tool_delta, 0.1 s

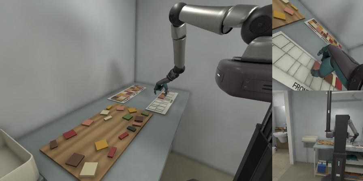R 198 351 888, 0 100 0, -92 0 38, 40, tips 15 9 124, 15 84 126, 6 43 73, -10 40 65, -21 39 59. Base. Camera 1212, 1 35 94, 100 -2 0

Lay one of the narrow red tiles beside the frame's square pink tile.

R562508487500500483499t500501500i500500500m500500501r500500501l500500501 B500500500
